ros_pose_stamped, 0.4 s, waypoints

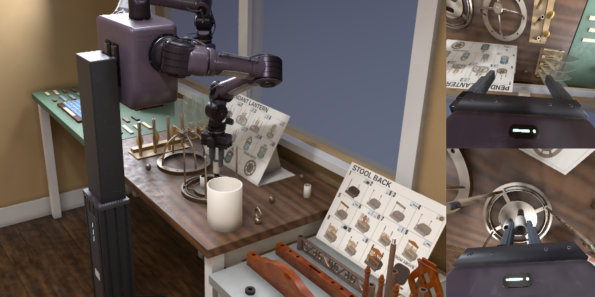R 325 -35 111, 0 0 -100, 47 -88 0, 25. L 497 336 368, 0 0 -100, 0 100 0, 110. Base. Camera -725 -1724 990, 50 78 -38, 84 -54 0
right_pose: {position: {x: 0.3250, y: -0.0355, z: 0.1112}, orientation: {x: -0.971, y: -0.241, z: -0.003, w: 0.001}}
right_gripper: {position: 0.0253}
left_pose: {position: {x: 0.4967, y: 0.3363, z: 0.3675}, orientation: {x: 0.000, y: -1.000, z: 0.000, w: 0.001}}
left_gripper: {position: 0.1100}
base: {forward: 0.0000, left: 0.0000, turn_left: 0.000}

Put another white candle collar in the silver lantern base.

right_pose: {position: {x: 0.3256, y: -0.0359, z: 0.1008}, orientation: {x: -0.971, y: -0.241, z: -0.003, w: 0.001}}
right_gripper: {position: 0.0004}
left_pose: {position: {x: 0.4958, y: 0.3359, z: 0.3681}, orientation: {x: 0.000, y: -1.000, z: 0.000, w: 0.001}}
